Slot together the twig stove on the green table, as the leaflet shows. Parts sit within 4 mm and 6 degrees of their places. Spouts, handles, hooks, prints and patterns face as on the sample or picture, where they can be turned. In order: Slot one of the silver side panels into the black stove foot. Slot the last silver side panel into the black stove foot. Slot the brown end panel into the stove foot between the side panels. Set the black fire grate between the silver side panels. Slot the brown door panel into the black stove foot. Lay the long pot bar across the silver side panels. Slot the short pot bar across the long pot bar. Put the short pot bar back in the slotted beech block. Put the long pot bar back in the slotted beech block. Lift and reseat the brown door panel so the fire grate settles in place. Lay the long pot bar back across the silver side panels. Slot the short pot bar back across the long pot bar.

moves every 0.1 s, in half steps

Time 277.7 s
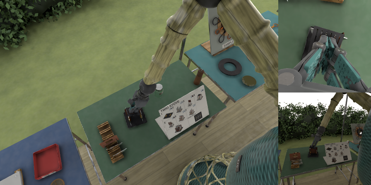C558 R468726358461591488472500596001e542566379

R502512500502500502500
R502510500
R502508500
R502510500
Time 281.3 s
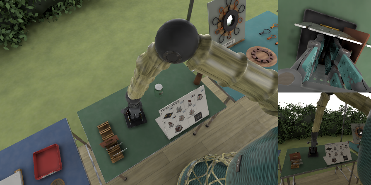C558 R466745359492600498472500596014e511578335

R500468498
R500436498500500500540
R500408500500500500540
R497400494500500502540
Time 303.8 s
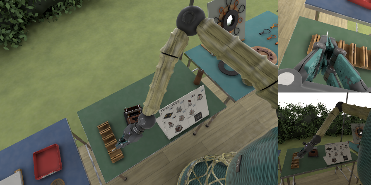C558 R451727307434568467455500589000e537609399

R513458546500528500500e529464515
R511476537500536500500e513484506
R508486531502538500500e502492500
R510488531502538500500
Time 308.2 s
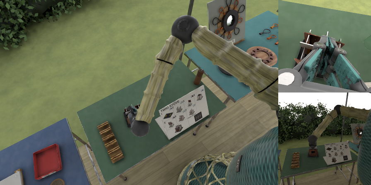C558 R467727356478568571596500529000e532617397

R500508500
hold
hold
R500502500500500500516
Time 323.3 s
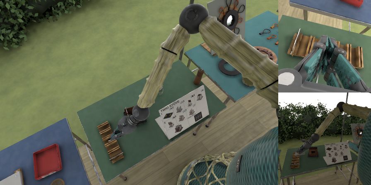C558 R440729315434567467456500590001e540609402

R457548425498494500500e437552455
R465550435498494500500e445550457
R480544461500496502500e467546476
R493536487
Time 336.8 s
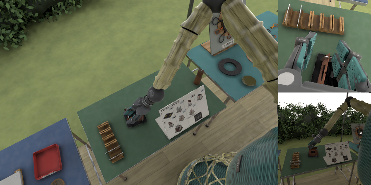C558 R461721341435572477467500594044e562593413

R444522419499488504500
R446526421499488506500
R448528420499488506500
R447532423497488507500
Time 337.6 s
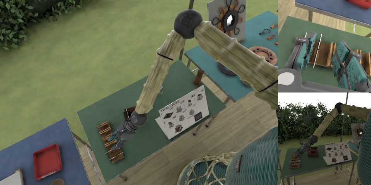C558 R440732309435568466453500589044e534611398

R483508477
hold
R500500502500500502500
hold
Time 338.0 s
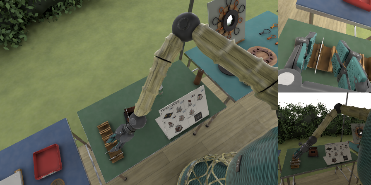C558 R439733307435567465453500588044e532614396

R500500500
R498502498500500500474
R493522493
R486540488
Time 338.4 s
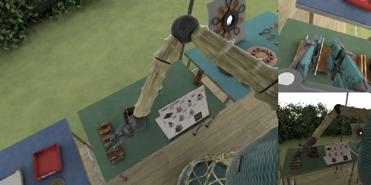C558 R437736306435567465453500588017e532616396

R486548488
R486540490
R490530492
R493520493
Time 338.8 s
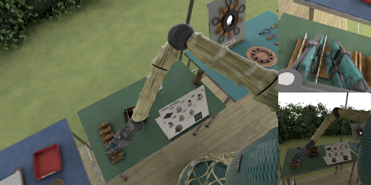C558 R435744304435567465453500588018e528624394

R495510497
hold
hold
R502500500500500500482
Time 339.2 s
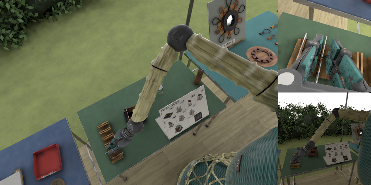C558 R434745304435567465453500588018e528626394

hold
hold
hold
hold
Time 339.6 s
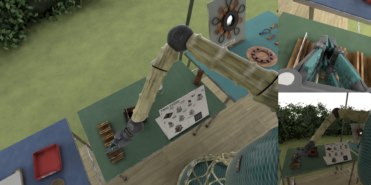C558 R434745304435567465453500588001e528626394

hold
R500484500
R500464500
R503442504
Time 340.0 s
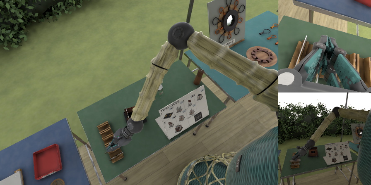C558 R434740304435567465453500588001e528623394

R506428511500502500500
R518424533500504500500e531422512
R531432555500506500500
R542446573500508500500
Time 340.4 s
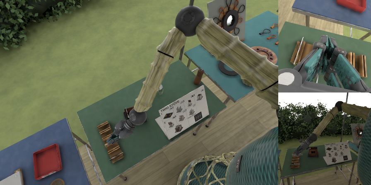C558 R439725313433567467456500590001e535608398

R546462583500510498500
R549474586500510498500
R549482586500510500500
R551486588500510500500
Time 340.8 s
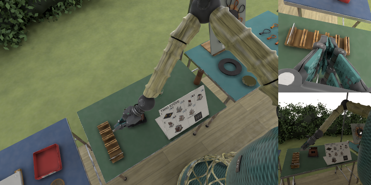C558 R450720331431567472463500593001e552602409

R552488590500510500500e582484548
R550490590500510500500e579484540
R549494586500508500500e578488536
R546502581502506498500e576496534
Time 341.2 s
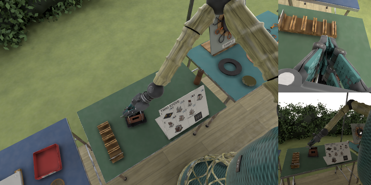C558 R461718351429567477469501595001e569599419

R542510571502506498500e567508532
R525522544500504500500e537520522
R509528515e508526511
R500520500e496518503
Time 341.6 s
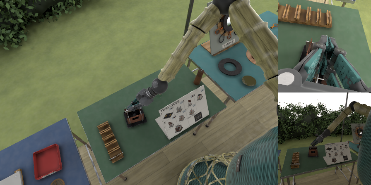C558 R465723359429567478471501596001e578603424

R500506498e498506500
Re498500498
hold
hold
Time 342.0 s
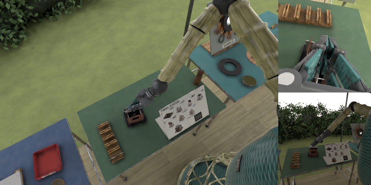C558 R465723359429567478471500596001e578604424

R500504498
R500508498
R500510500
R500512500
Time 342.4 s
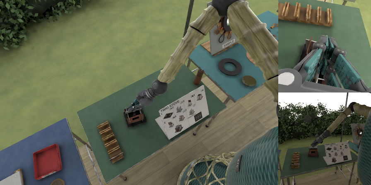C558 R465725359429567478471500596001e578605424

R500510500
R500510498
R500510498
R500510500
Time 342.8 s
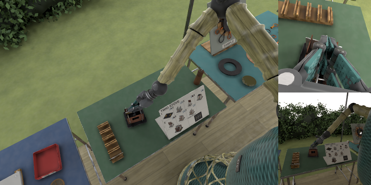C558 R465727358429567478471500596001e577608424

hold
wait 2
R500500500
hold
hold
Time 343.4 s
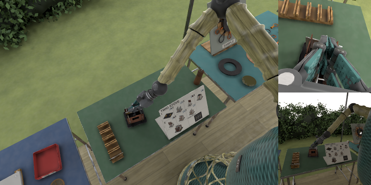C558 R465728359429567478471501596001e577608425

hold
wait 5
R500500500500500500516
hold
hold
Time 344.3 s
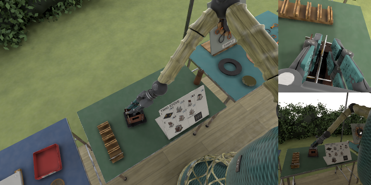C558 R465728359429567478471501596022e578608425

hold
hold
hold
R500468498500500500540
R496442489500500500540
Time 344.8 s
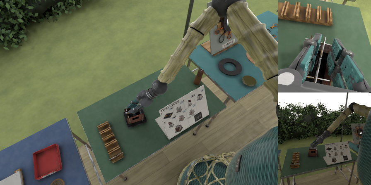C558 R465723359429567478471501596032e578606424

R485448454500496500540
R472474418502492500527
R463502401502492498500
R464518395500490500500e411510458
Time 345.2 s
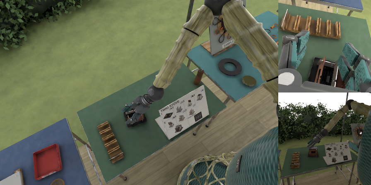C558 R459720342431568475466500594070e567600418

R466526395500490500500e413526460
R467530398500490500500e415532457
R467532398500490500500e418536456
R466534396500488502500e420536452
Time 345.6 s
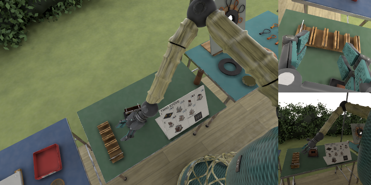C558 R452726320433568470459500591070e548605408

R466532396500488502500
R467530402500490500500
R472526418500494500500
R480520439498496500500
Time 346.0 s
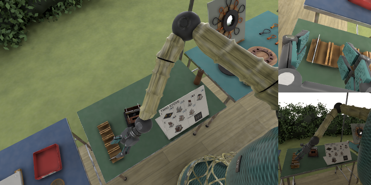C558 R445733300435568466454500589070e532612396

R490510467
hold
R500498500
hold
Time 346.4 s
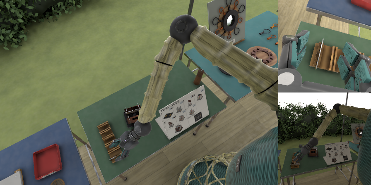C558 R445733298435567465453500588070e530614394

R500504500500500500460
R500522498500500500460
R497540494500500500460
R497546494500500500466
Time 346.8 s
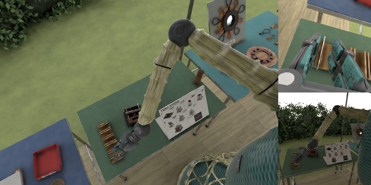C558 R444739297435568465453500588024e529619394

R497538496
R498530498e493526497
R498522498
R500512498
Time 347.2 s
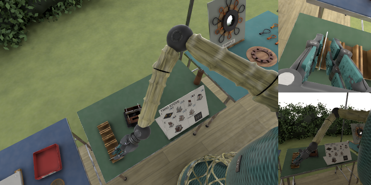C558 R444745297435568465453500588018e527625393

hold
hold
R500498500500500500482
R500500500
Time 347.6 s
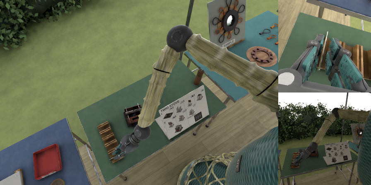C558 R444745297435567465453500588008e527626393

hold
hold
hold
hold
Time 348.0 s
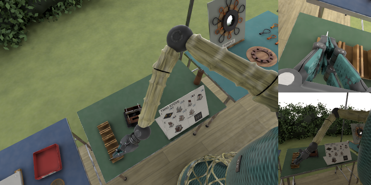C558 R444745297435567465453500588000e527626393

R500482498
R500462500
R503438506500506500500
R504428511500514500500
